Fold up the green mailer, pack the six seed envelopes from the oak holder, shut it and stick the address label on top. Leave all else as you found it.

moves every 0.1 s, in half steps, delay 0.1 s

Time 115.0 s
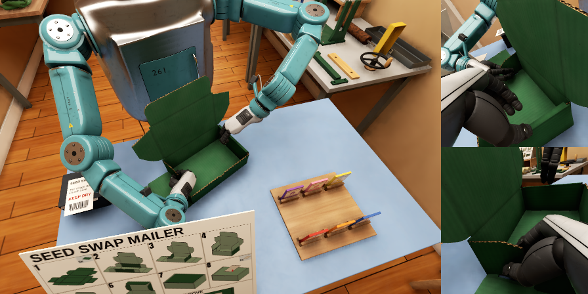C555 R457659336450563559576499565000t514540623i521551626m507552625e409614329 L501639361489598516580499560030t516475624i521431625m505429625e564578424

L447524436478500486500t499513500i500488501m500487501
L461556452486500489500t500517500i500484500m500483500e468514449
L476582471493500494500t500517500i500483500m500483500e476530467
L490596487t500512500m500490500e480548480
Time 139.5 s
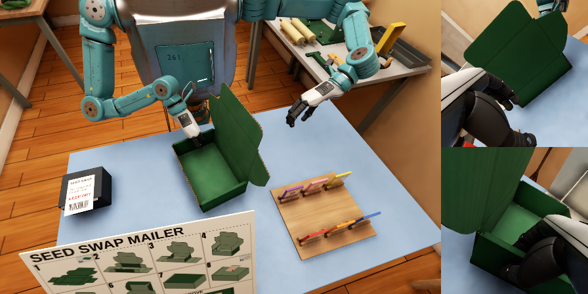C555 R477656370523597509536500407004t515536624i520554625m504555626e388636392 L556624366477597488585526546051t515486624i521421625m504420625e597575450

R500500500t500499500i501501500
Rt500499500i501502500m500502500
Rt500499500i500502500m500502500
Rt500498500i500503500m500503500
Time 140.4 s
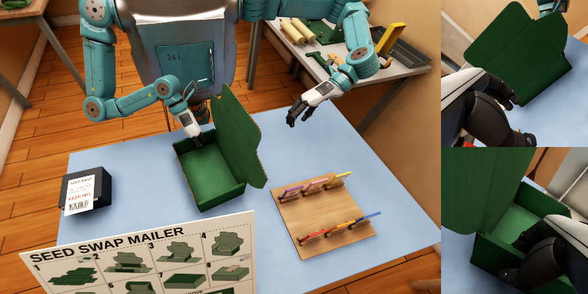C555 R477656370523597509536500407013t515532625i522559625m504560626e388636392 L556624366477597488585526546051t515486624i521421625m504420625e597575450

hold
hold
Ri500502500
hold
Rt500498500i500502500m500502500
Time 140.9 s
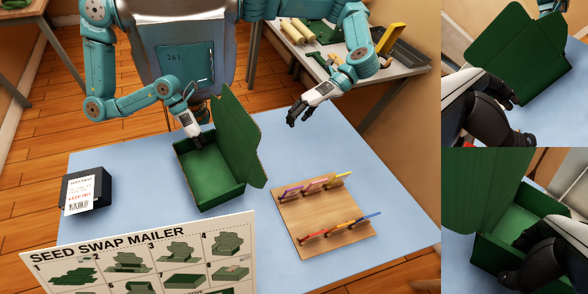C555 R477656370523597509536500407023t515528625i521566625m504566625e388636392 L556624366477597488585526546051t515486624i521421625m504420625e597575450

Rt500494500i500506500m500506500
hold
hold
hold
hold
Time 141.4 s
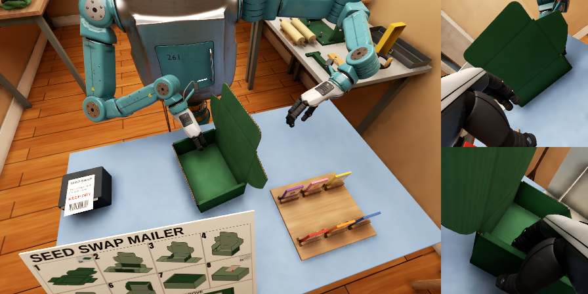C555 R477656370523597509536500407034t515522625i521572625m504572625e388636392 L556624366477597488585526546051t515486624i521421625m504420625e597575450

R500492500
R500450500
R500412496498496501500
R493420479495476502500
R485452461492454501500
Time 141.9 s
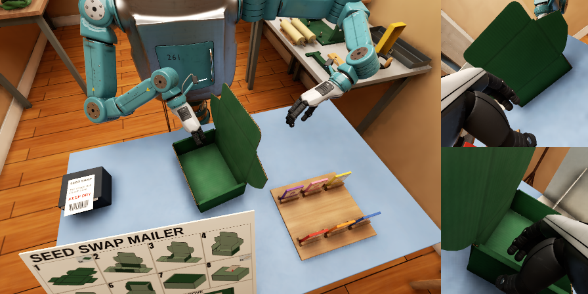C555 R477644369523597509539499408035t515522625i521572625m504572625e391632386 L556624366477597488585526546051t515486624i521421625m504420625e598575450

R479480448489438500500
R479494444487432501500t500498500i500502500m500502500
R479500444487430501500t500497500
R478502442487430501500i500502500m500502500
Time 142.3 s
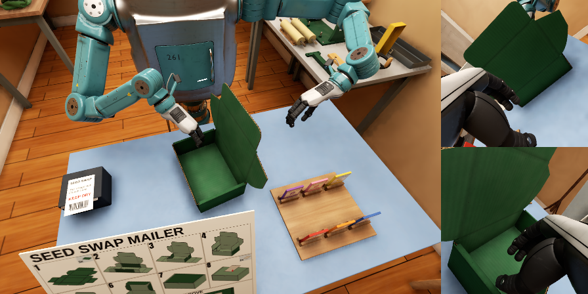C555 R472640359516598509575494435036t515521625i521573625m504573625e378622380 L556624366477597488585526546051t515486624i521421625m504420625e597575450

R477502440488430499500
R477500440488430499500
R478500442487430499500
R479502444486430502500t500498500i500502500m500502500
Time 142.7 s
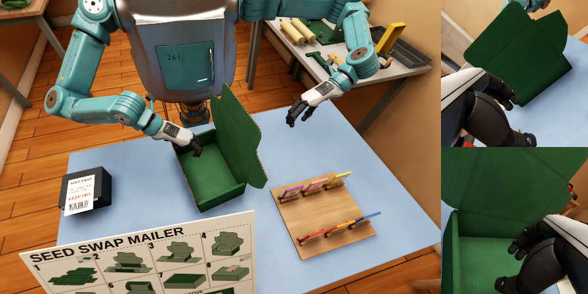C555 R467640346512599508598490481040t515519625i521574625m504574625e376613374 L556624366477597488585526546051t515486624i521421625m504420625e597575450

R479502444486430502500i500503500m500503500
R481500447487434501500
R488498468493458499500
R495500489496484500500
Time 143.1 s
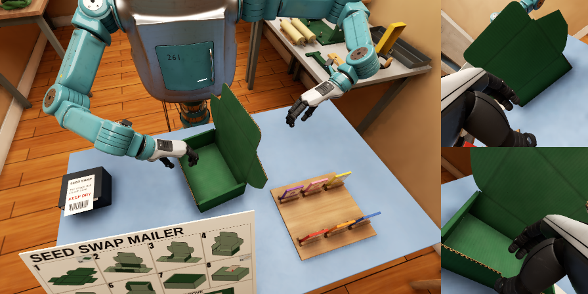C555 R463640335509600503595491529044t514518625i521577625m504577625e384607368 L556624366477597488585525546051t515486624i521421625m504420625e597575450

Rt501499500
hold
R502506499501498502500t500502500i500497500m500497500
R511536495500490504500t500504500i500498500m500499500
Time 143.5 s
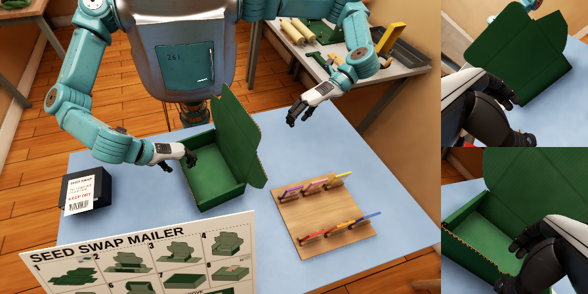C555 R462640334508600503594491532045t515517625i521577625m504577625e385607367 L556624366477597488585526546051t515486624i521421625m504420625e597575450

R519568494498482505500t501511498i500494499m500497499
R516572497498486505500t500504500i500496500m500496500
R508556499t500506500i500493500m500493500
R503532501t499507501i500490501m500489501
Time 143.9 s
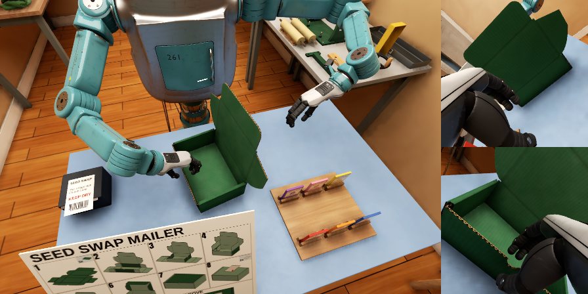C555 R465652333505600503591495541033t516524624i521571625m504573625e392610368 L556624366477597488585525546051t515486624i521421625m504420625e597575450

Rt500502500i500498500m500499500
Rt501514496i500491497m500496498
Rt500503500i500497500m500496500
Rt500507499i500493499m500496500
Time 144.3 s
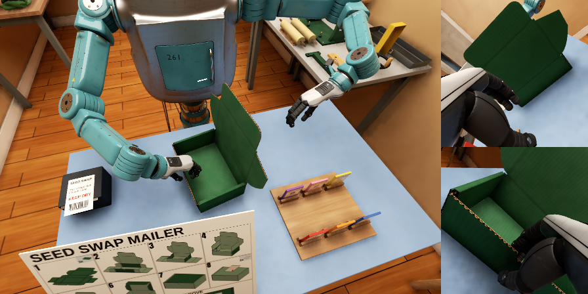C555 R466655333505600502591495541016t516533623i521563624m504566624e392611368 L556624366477597488585526546051t515486624i521421625m504420625e597575450

Rt501515495i499489497m500494499
Rt500498501i500501500m500498500
Rt500502500i500499500m500498500
Rt501511495i500492497m500496498
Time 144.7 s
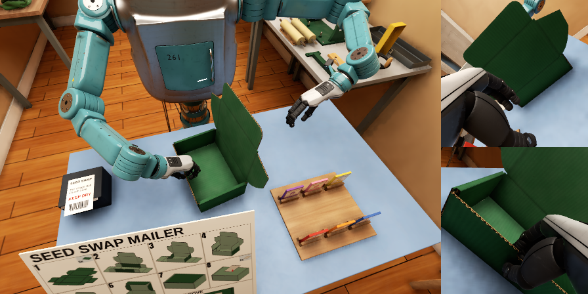C555 R465655333505600502591495541006t516539622i521558624m504561624e392611368 L556624366477597488585526546051t515486624i521421625m504420625e597575450

Rt503527487i499481492m501490496
Rt503525487i499483492m501490496
Rt503522489i499483492m500494498
Ri500483492m500494498
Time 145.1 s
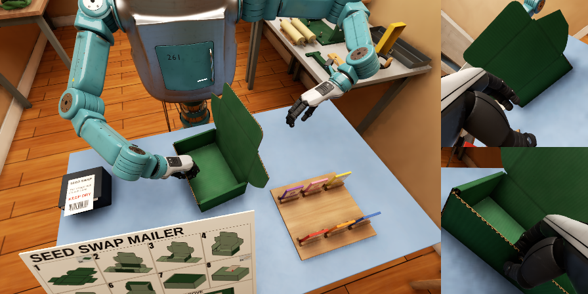C555 R465655333505600502591495541000t515543621i519555623m505556623e392611368 L556624366477597488585526546051t515486624i521421625m504420625e597575450

R500500500500502500500t504523489i502482493
R496500506500512500500
R492500517500526500500t505524488i503482492m500493497
R490500526500538500500t505525487i502481491m500492497
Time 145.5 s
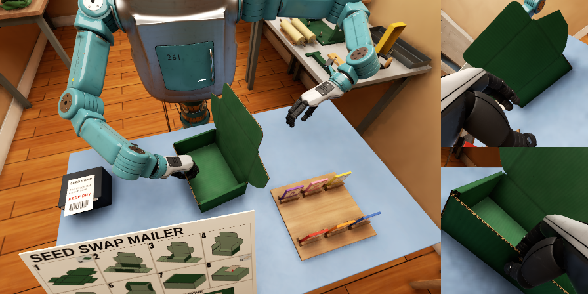C555 R465655334505600502593495535000t514543622i517554624m504556623e388613370 L556624366477597488585526546051t515486624i521421625m504420625e597575450

R490500531500544500500
R493500534500550500500
R497500537500556500500t504526487i496484492m501491496
R501502541500560500500
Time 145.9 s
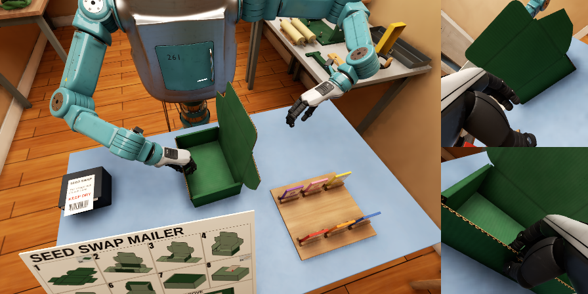C555 R463655341505600500600495502000t515542622i524552623m504557624e376617377 L556624366477597488585526546051t515486624i521421625m504420625e597575450

R504502542500562500500
R511502543500564500500
R516502541502566499500t507527487m500489495
R522502539502566499500
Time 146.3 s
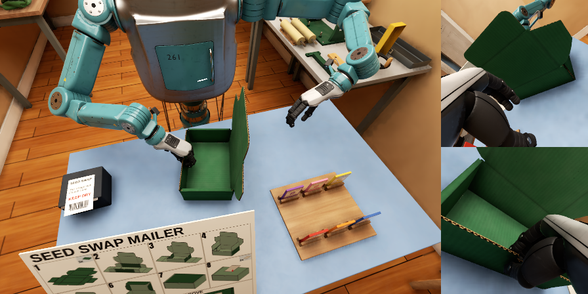C555 R465655350505600497590495458000t513542622i521552623m505558624e374623384 L556624366477597488585526546051t515486624i521421625m504420625e597575450

R524502533501566502500
R527500530501564502500t508527486i498485493m499487494
R529500524500560500500
R529502520500554500500
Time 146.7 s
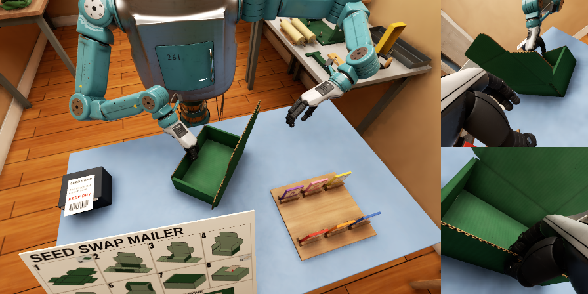C555 R470655357504600496562495421000t514542623i524552623m504558625e387633389 L556624366477597488585525546051t515486624i521421625m504420625e597575450

R527502516501548502500
R525502513501542502500t508528485m501489494e565514508
R521502508501534502500t507521490i494488494m501491495e555508506
R512500503501520502500t503508498i498497499m500496499
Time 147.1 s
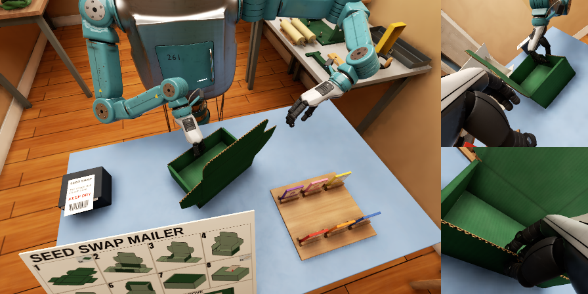C555 R475655360502600495532495405000t514542623i526550623m504558625e400637392 L556624366477597488585525546051t515486624i521421625m504420625e597575450

Rt500499500i500501500m499500500
Rt500499500i500502500m499501500
Rt500499500i501502500m500502500
R500502500t501499500i501502500m500502500
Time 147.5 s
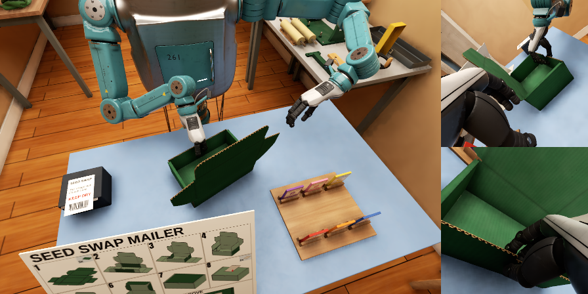C555 R476655360502600495527495404002t513539623i526552623m503560625e402637392 L556624366477597488585526546051t515486624i521421625m504420625e597575450

Rt501497500i499504501m500502500
Rt501497500
Rt501496500i499504501m500502500
Rt501492501i499509501m501506500
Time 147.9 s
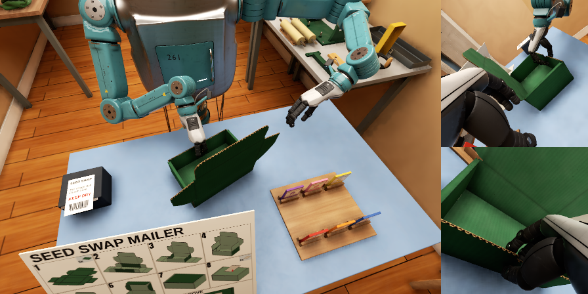C555 R476655360501600495527495404008t514536623i526556624m503562625e402637392 L556624366477597488585526546051t515486624i521421625m504420625e597575450

Ri498509501m501504500
Rt500494501
Ri497503500
Rt500498500
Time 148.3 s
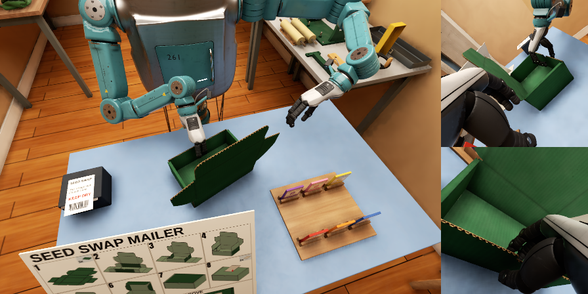C555 R476655360501600495527495404021t515529624i523565625m504566625e402637392 L556624366477597488585526546051t515486624i521421625m504420625e597575450

Rt500498500i498502500m500502500
Rt500494500i499507500m500506500
hold
hold
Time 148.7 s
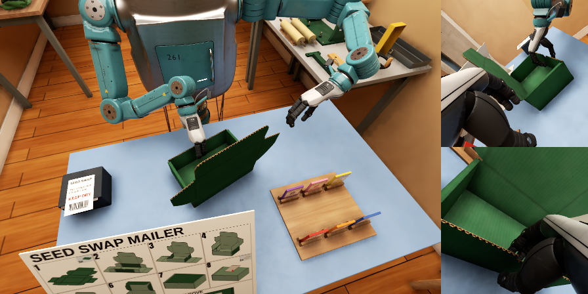C555 R476655360501600495527495404029t515525624i521569625m504569625e402637392 L556624366477597488585526546051t515486624i521421625m504420625e597575450

hold
hold
R500492500
R500448500
R500406500
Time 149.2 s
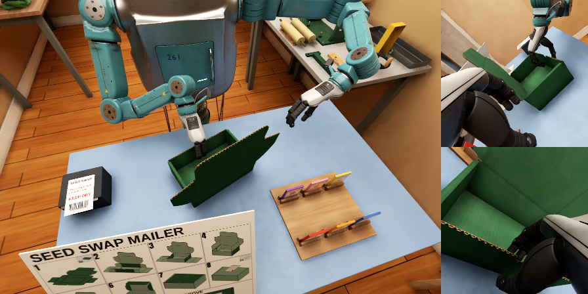C555 R476651360502600495527495404034t515523624i521572625m504572625e404637391 L556624366477597488585525546051t515486624i521421625m504420625e597575450

R500428500
R500474500
hold
R500500500
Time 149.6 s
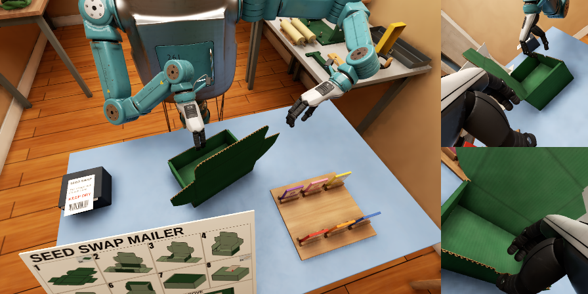C555 R476641360502600495527495404034t515523624i521572625m504572625e408634388 L556624366477597488585526546051t515486624i521421625m504420625e597575450

R500496500 L497500499
R500480500e502484479 L481506497500498496500
R502462499497500499500e485436423 L462512493498496490500
R499454498e475398395 L452512491497494488500
